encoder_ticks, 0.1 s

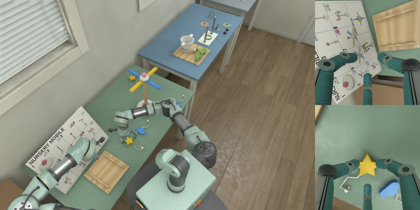R joints 78 22 -89 87 -133 103 -82, 528 -83 45, 0 0 -100, 43 -90 0, 51, tips 0 -26 147, 23 13 146, -42 24 147. L joints 120 45 -104 127 -121 93 -95, 472 179 277, 42 -4 -91, -79 -50 -34, 46, tips 0 31 147, 27 -15 147, -27 -16 147. Torso joints 276. Base. Camera -126 235 1298, 46 -41 -79, -67 -74 0
2939,2294,1030,3038,534,3225,1114,51,0,-26,147,23,13,146,-42,24,147,3409,2559,868,3498,669,3106,966,46,0,31,147,27,-15,147,-27,-16,147,276,0,0,2048

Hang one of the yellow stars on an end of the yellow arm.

2917,2290,1033,3026,519,3213,1113,52,0,-26,146,23,13,146,-42,25,147,3409,2559,868,3498,669,3105,966,46,0,31,147,27,-15,147,-27,-16,146,276,0,0,2048
